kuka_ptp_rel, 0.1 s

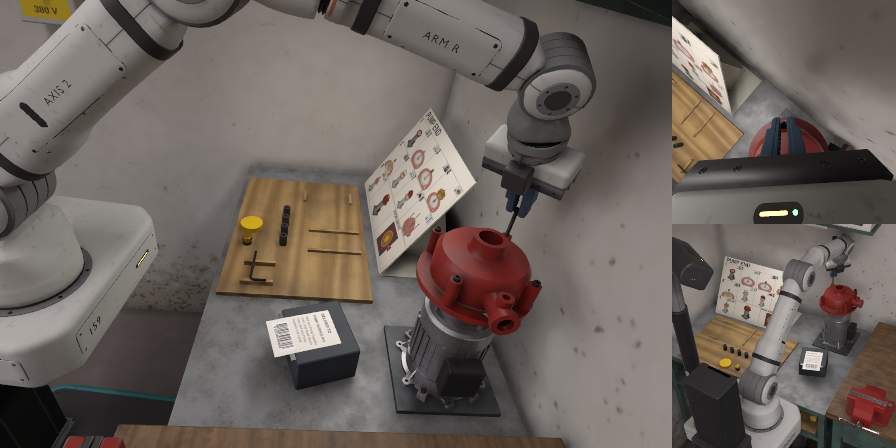R joints -3 42 64 22 59 -57, 780 104 335, 27 33 -90, 77 -64 0, 8. Torso joints 476. Base. Camera 507 -429 637, 1 82 -58, 99 7 11

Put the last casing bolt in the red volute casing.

PTP_REL {A1 -0.02, A2 0.11, A3 -0.24, A4 -0.07, A5 0.29, A6 0.15}
GRIP(0.3)
